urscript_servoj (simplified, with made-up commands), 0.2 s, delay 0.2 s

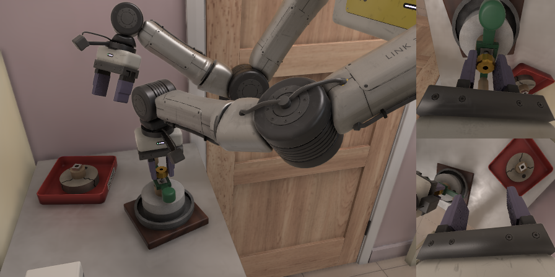R joints 26 0 17 100 16 -108 134, 564 -289 283, 37 29 -88, 61 -79 -1, 62. L joints 53 -9 -81 57 -129 83 154, 484 -140 146, 0 0 -100, 100 -4 0, 28. Torso joints 670. Base. Camera 592 510 611, -28 -82 -51, -95 32 0
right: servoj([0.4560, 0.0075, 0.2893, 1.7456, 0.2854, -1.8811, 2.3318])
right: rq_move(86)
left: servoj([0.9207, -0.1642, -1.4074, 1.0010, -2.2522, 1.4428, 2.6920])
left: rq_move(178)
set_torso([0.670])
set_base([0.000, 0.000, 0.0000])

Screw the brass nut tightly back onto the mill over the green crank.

left: servoj([0.9141, -0.1683, -1.4090, 0.9827, -2.2565, 1.4296, 2.6915])
left: rq_move(194)
